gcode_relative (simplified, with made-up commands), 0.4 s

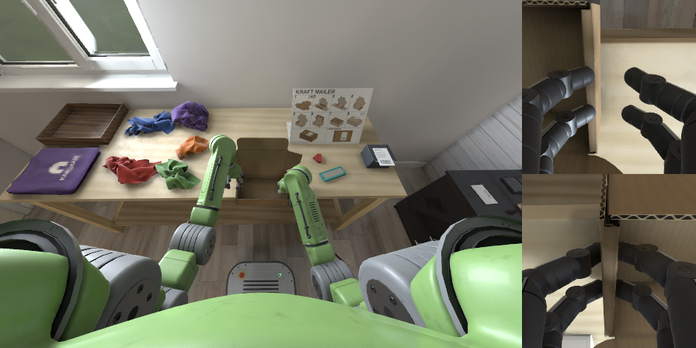R 480 -127 855, 34 0 -94, -1 100 0, 2, tips 18 -9 145, 18 10 145, -18 9 145, -18 -10 145. L 489 125 894, 0 -1 -100, 3 100 -1, 24, tips 19 20 146, 18 -20 147, -18 -19 147, -18 20 147. Base. Head 0 58. Camera 99 1 1599, 53 0 -85, -1 -100 0

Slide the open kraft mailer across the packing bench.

T1 G91 G1 X0.2 Y-0.3 Z-0.2 A0.0 B0.0 C0.0 S0.0
T2 G91 G1 X-0.3 Y-1.4 Z4.4 A0.0 B0.0 C0.0 S24.9
T2 M100 (index) 0.0 5.8 -2.2
T2 M100 (middle) 0.0 5.6 -2.5
